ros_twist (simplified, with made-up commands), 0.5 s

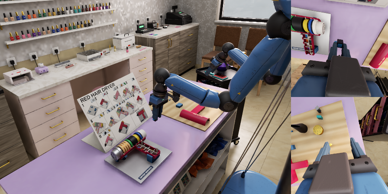R 533 -256 159, 50 -4 -87, -9 -100 0, 68. L 514 420 140, 11 4 -99, -3 -100 -5, 19. Base. Camera -43 1165 730, 57 -68 -46, -78 -63 -4

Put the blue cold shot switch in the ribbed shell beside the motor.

right_twist: {linear: {x: 0.000, y: 0.000, z: 0.000}, angular: {x: 0.00, y: 0.00, z: 0.00}}
right_gripper: {position: 0.068}
left_twist: {linear: {x: -0.032, y: 0.244, z: -0.013}, angular: {x: -0.03, y: 0.12, z: 0.06}}
left_gripper: {position: 0.000}
cmd_vel: {linear: {x: 0.000, y: 0.000}, angular: {z: 0.000}}
